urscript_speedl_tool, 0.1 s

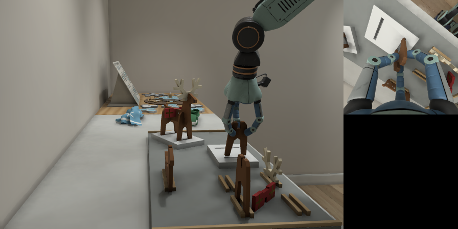R 180 199 848, 0 97 25, 12 25 -96, 20, tips 0 -12 146, 20 10 147, -19 9 146. Camera 322, 0 19 98, 100 0 0

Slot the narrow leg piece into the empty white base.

speedl(in_tool([0.000, 0.002, 0.004, 0.06, 0.01, 0.00]), a=5)
rq_move(224)
set_thumb([0.000, 0.000, 0.000])
set_index([0.000, 0.000, 0.000])
set_middle([0.000, 0.000, 0.000])
